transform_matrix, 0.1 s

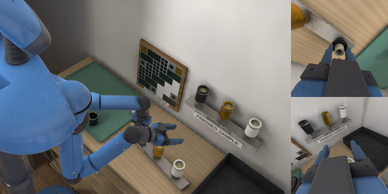R 468 -428 359, 83 -45 -32, -48 -88 0, 72. L 522 -176 96, 0 0 -100, -32 95 0, 42. Base. Camera -364 -881 1573, 54 42 -73, 68 -73 8
right matrix: 0.276 -0.479 0.833 0.468 -0.154 -0.878 -0.454 -0.428 0.949 -0.003 -0.316 0.359; gripper: 0.072
left matrix: -0.947 -0.320 -0.002 0.522 -0.320 0.947 0.005 -0.176 0.000 0.005 -1.000 0.096; gripper: 0.042
base: 0.000 0.000 0.000

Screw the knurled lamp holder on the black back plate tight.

right matrix: 0.276 -0.479 0.833 0.468 -0.153 -0.878 -0.454 -0.427 0.949 -0.002 -0.316 0.359
left matrix: -0.710 -0.704 -0.003 0.522 -0.704 0.710 0.003 -0.176 0.000 0.005 -1.000 0.097
